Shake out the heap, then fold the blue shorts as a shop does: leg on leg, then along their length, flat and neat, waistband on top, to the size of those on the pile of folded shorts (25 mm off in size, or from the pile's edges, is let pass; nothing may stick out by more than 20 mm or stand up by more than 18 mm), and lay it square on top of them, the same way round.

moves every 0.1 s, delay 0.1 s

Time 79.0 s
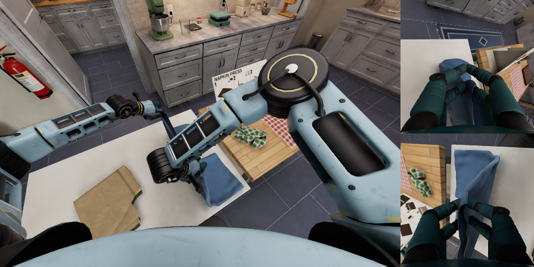C554 R494629297535589529432545443000t518488628i519505627m481507628r481492628e535539300 L445625371536571560581444518000t519503631i519494632m481491630r481504631e387568273 E500554

R485520487e488536499 L483520490
R488516489501499500500e492530499 L487516492
R493509492e495520498 L492509494
R498504495
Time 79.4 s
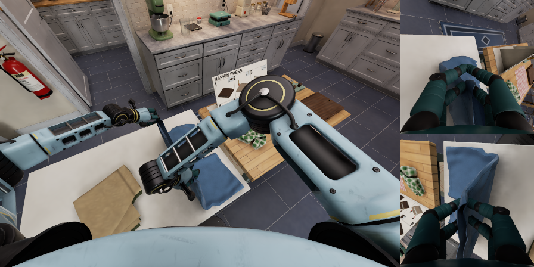C554 R489636293535589530433546442000t518488628i519505627m481507628r481492628e532550299 L440632368536572559581444519000t519503631i519494632m481491630r481504631e385569270 E500554

hold
hold
hold
hold
hold
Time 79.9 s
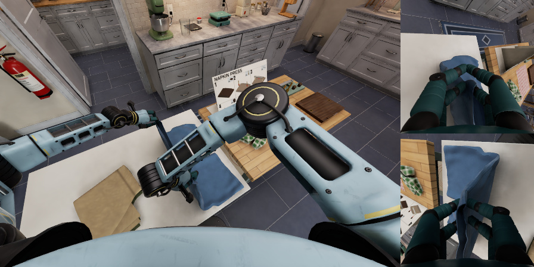C554 R488637293535589531433546442000t518488628i519505627m481507628r481492628e532551299 L439633367536572559581444519000t519503631i519494632m481491630r481504631e385569270 E500554

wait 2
L501498500
hold
R503499498 L502498500 B499501500
R504499499 L503498501 B499503500
R506499499 L505498501 B498504500
R506499500 L505499502 B498505500
R508499500 L507499502 B498506500
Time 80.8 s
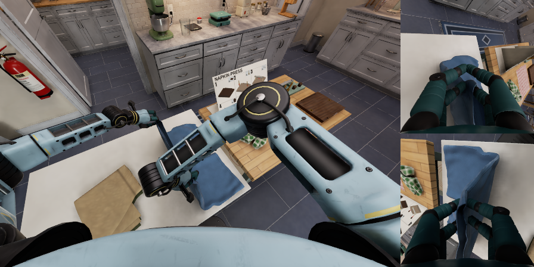C554 R489637293534589531433546442000t518488628i519505627m481507628r481492628e533550300 L440633368536572559581444519000t519503631i519494632m481491630r481504631e385569271 E500554

R510499501 L509498503 B497506500
R511500502 L510498504 B496507500
R512500502 L511498504e506499509 B496508499
R512499502 L511498504 B496510499
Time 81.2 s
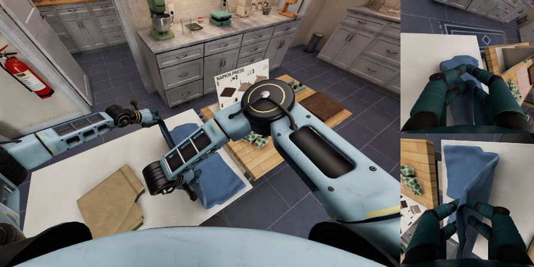C554 R492637295534589531433546442000t518488628i519505627m481507628r481492628e535549300 L443633369536572559581444519000t519503631i519494632m481491630r481504631e386570273 E500554

R513499503 L512498505 B496510500
R514499503 L513498505 B495511500
R516500504 L515499505 B495512500
R518500504 L516498505 B495512500
